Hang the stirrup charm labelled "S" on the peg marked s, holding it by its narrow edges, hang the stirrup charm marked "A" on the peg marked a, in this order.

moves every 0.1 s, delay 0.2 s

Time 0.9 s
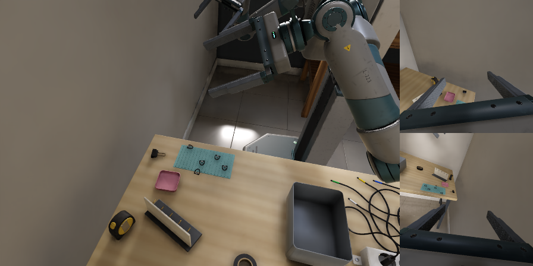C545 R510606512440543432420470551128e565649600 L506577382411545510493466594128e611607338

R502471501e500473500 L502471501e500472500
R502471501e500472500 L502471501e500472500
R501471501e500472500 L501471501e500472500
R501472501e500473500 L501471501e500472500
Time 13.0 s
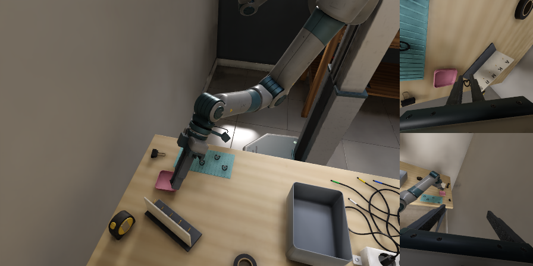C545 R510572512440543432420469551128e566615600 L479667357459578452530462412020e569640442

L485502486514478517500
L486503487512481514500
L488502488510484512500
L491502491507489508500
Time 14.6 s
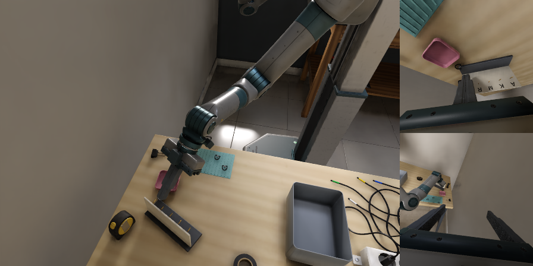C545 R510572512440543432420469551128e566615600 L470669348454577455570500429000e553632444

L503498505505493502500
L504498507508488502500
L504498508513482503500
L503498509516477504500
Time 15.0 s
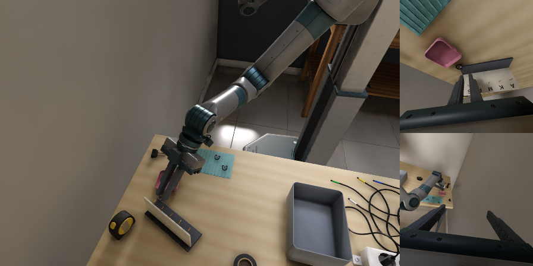C545 R510572512440543432420469551128e566615600 L471669349455578456573503432015e552631445

L502499509519473504500
L502500509520472504500
L501501508520471504504
L500501507520471504500
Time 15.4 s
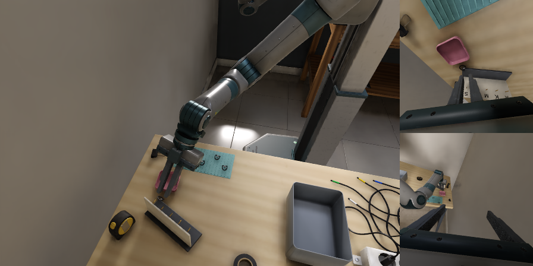C545 R510572512440543432420469551128e566615600 L471669352463584460588517455015e544625449

L499501506520471505505
L499501505520471505500
L499502504520472505504
L498502503521472504500
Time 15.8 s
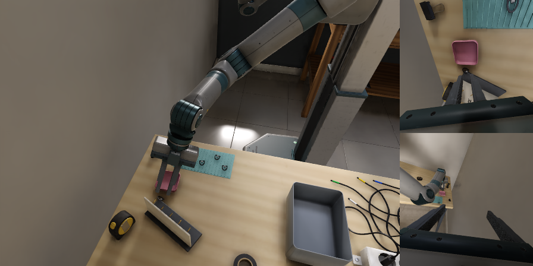C545 R510572512440543432420469551128e566615600 L471670354470590469595529491023e533615450

L498503503520472504504
L498503502519474504500
L499503502516477504500
L499502501514481503500
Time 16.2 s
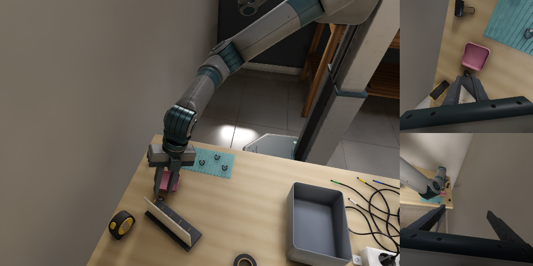C545 R510572512440543432420469551128e566615600 L470671355474595481591531529031e525606445

L499502501511485503500
L500501501507490502500
L500500501504494501503
hold
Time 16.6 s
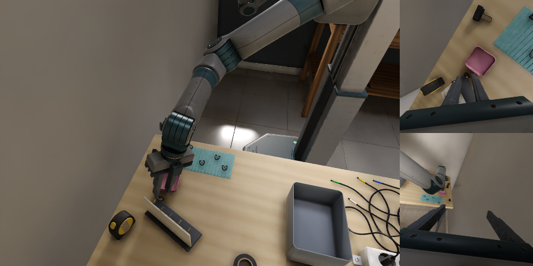C545 R510572512440543432420469551128e566615600 L469673355473596491581528552031e521601440

L501499501
hold
hold
hold
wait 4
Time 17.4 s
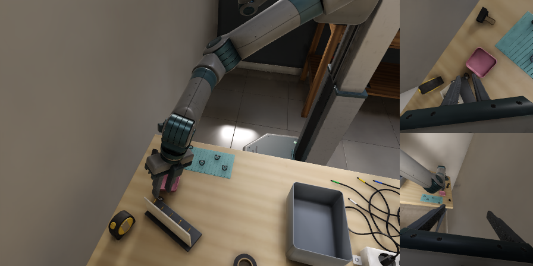C545 R510572512440543432420469551128e566615600 L469673355473596492579527556034e520600438

L501501499500498500495
L501503498499496499491
L501506496499494498500
L501508496498493497500
L501509496498494497500
L500509497498495498500
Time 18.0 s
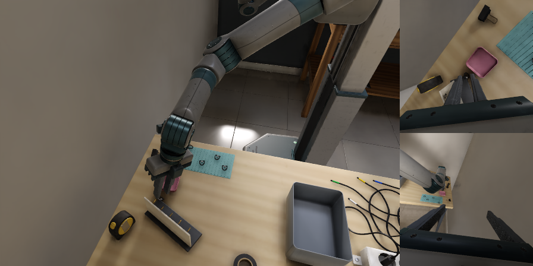C545 R510572512440543432420469551128e566615600 L469674355475596491577526558025e520600438

L500508497
L500507499
L500506499
L500504500
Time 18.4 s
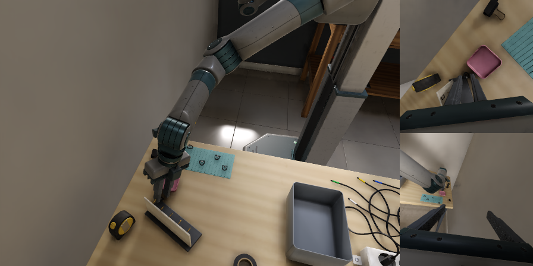C545 R510572512440543432420469551128e566615600 L469678353478597487574525563025e521601437

L500502500
L500501501
hold
hold
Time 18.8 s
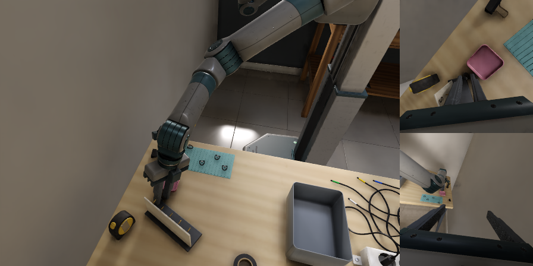C545 R510572512440543432420469551128e566615600 L469680353478597487574525563025e521601437

L501499500500500500497
hold
L501499500500500500497
hold
L501498500500500500497
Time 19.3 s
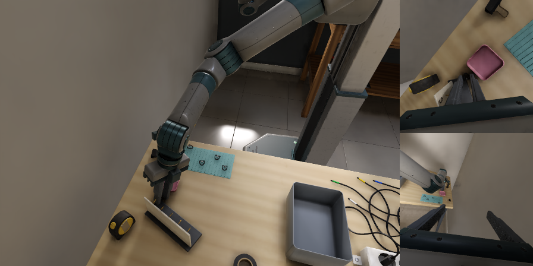C545 R510572512440543432420469551128e566615600 L468680353478597487574525563022e521601436

hold
L501499501500500500497
hold
hold
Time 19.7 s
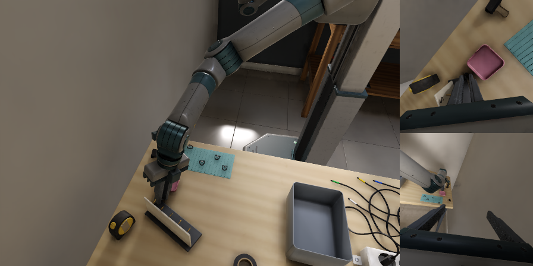C545 R510572512440543432420469551128e566615600 L468680353478597487574525563016e521601436

hold
hold
hold
L502499501
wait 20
L501499500500500500510
hold
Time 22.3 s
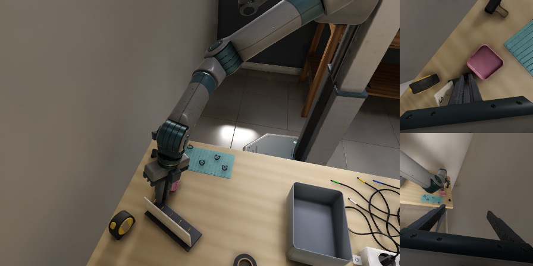C545 R510572512440543432420469551128e566615600 L469680353478597487574525563014e521601436

L501498500
hold
hold
L501496501
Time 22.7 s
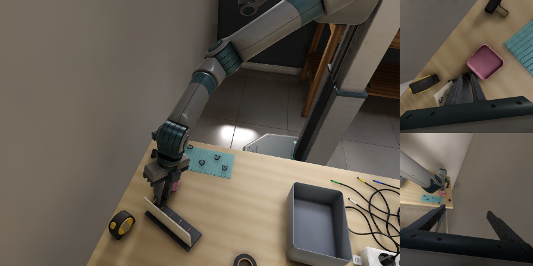C545 R510572512440543432420469551128e566615600 L469680353478597487574525563024e521601436

L502493502500500500507
L503487503
L504483503500500500505
L504483503
L504487502
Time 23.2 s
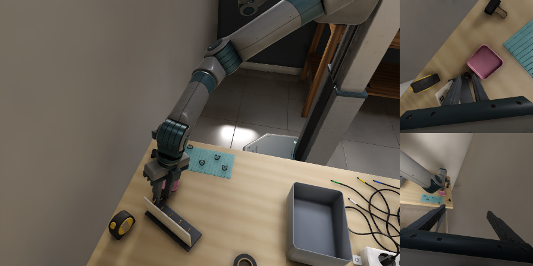C545 R510572512440543432420469551128e566615600 L469678353478597487574525563031e521601437

L503492502
hold
hold
hold
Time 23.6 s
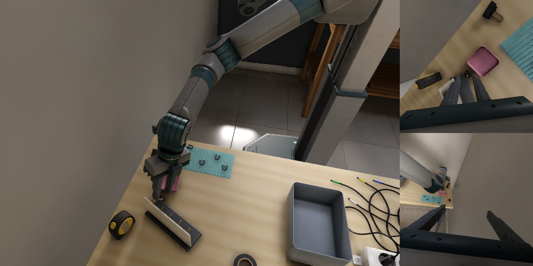C545 R510572512440543432420469551128e566615600 L470674353478597487574525563036e520599439

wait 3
L502498501500498502500
L502497501501494504500
L501496502502489507500
L501495502503483509500
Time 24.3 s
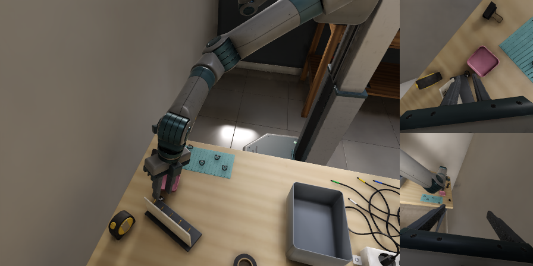C545 R510572512440543432420469551128e566615600 L470674354478597487573525563036e520599439

L499495503504477512500
L499496502504472515500e494490518
L498496502505470517500
L499497502505469517500
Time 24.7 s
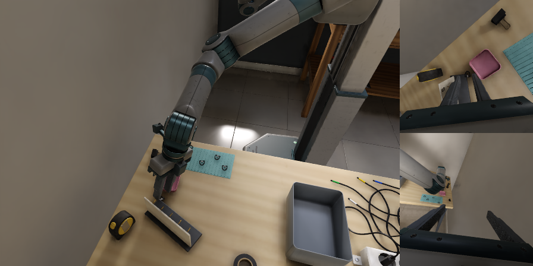C545 R510572512440543432420469551128e566615600 L470673354471595486559529575036e519598442

L499497501505468517500
L499498501505468517500
L500498500505468517500
L500498500505468517500
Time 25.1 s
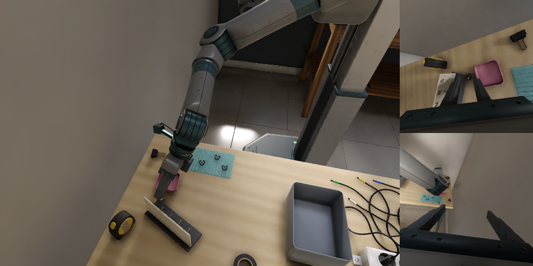C545 R510572512440543432420469551128e566615600 L469672355459589479523532592036e518595449

L500499500505468517500
L500499500505468517500
L500499500505468518500
L501500500505468517500
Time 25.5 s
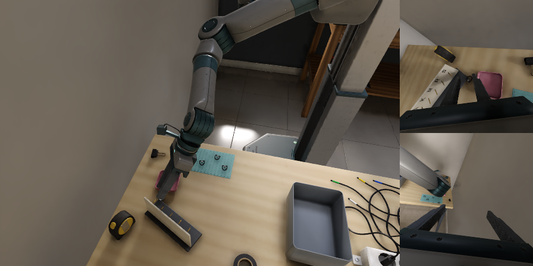C545 R510572512440543432420469551128e566615600 L468672354452582468482527595036e516591455

L501500500505470516500
L502501500504472515500
L502501501504476513500
L502501501503481510500
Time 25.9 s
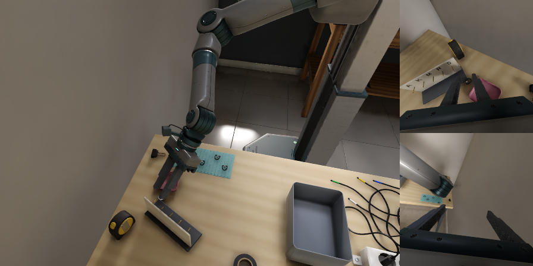C545 R510572512440543432420469551128e566615600 L468672354451575455445514583036e515587461

L502501500502486507500
L501500500501491505500
L501500500
L501499500
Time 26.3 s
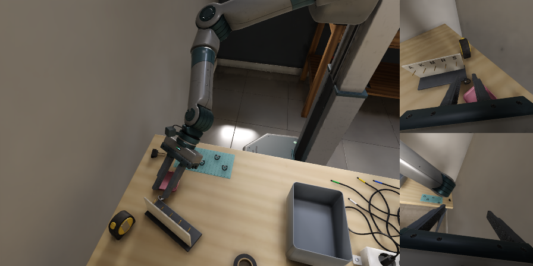C545 R510572512440543432420470551128e566615600 L468673354453570447426502567036e514584463

hold
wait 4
L501501499500500500496
L500504498500500500492
L499508497
